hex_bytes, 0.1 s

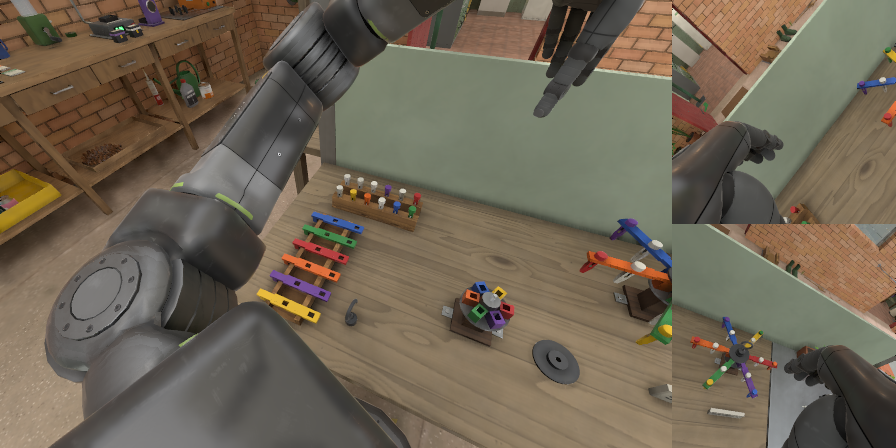R 494 79 11, 0 100 0, 71 0 71, 96, tips 15 -12 123, 21 106 124, 4 106 125, -13 107 122, -28 104 102. L 269 145 336, 0 100 0, -71 0 -71, 96, tips 15 12 123, 20 -106 124, 4 -100 125, -13 -105 122, -28 -104 102. Base. Head 45 48. Camera 589, -1 75 66, 100 2 0

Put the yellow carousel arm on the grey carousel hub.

8008008008008008000008008008008008008008008008008008008008008008008008008008008008003978008008007EB8007FF80D8D36FA80D9076FC82895C77C800800800800800
